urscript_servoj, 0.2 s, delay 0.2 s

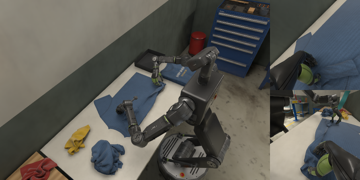R joints 62 33 -70 50 112 -99 -68, 446 -228 50, -54 -4 -84, -5 100 -1, 49, tips 15 15 125, 21 79 125, 4 79 126, -12 80 121, -27 82 109. L joints 39 47 -50 99 43 -67 34, 514 237 30, -11 -1 -99, -98 14 11, 30, tips 15 -24 124, 21 -70 125, 4 -69 125, -12 -70 122, -28 -72 109. Torso joints 437. Base. Camera -175 883 1294, 45 -52 -73, -80 -60 -6
servoj([1.0891, 0.5844, -1.2223, 0.8772, 1.9622, -1.7349, -1.1816]) # right
rq_move(124) # right
set_thumb([0.015, 0.015, 0.125]) # right
set_index([0.021, 0.079, 0.125]) # right
set_middle([0.004, 0.079, 0.126]) # right
set_ring([-0.012, 0.080, 0.121]) # right
set_little([-0.027, 0.082, 0.109]) # right
servoj([0.6873, 0.8198, -0.8670, 1.7313, 0.7455, -1.1630, 0.5993]) # left
rq_move(174) # left
set_thumb([0.015, -0.024, 0.124]) # left
set_index([0.021, -0.070, 0.125]) # left
set_middle([0.004, -0.069, 0.125]) # left
set_ring([-0.012, -0.070, 0.122]) # left
set_little([-0.028, -0.072, 0.109]) # left
set_torso([0.437])
set_base([0.000, 0.000, 0.0000])

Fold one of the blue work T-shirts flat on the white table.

servoj([1.1128, 0.6438, -1.2420, 0.9835, 1.9689, -1.6420, -1.1597]) # right
rq_move(119) # right
set_thumb([0.015, 0.014, 0.125]) # right
set_index([0.021, 0.080, 0.125]) # right
set_middle([0.004, 0.080, 0.126]) # right
servoj([0.7474, 0.7427, -0.8725, 1.5877, 0.7394, -1.1269, 0.5298]) # left
rq_move(175) # left
set_index([0.021, -0.069, 0.125]) # left
set_ring([-0.012, -0.070, 0.121]) # left
set_base([0.000, 0.000, -0.0001])
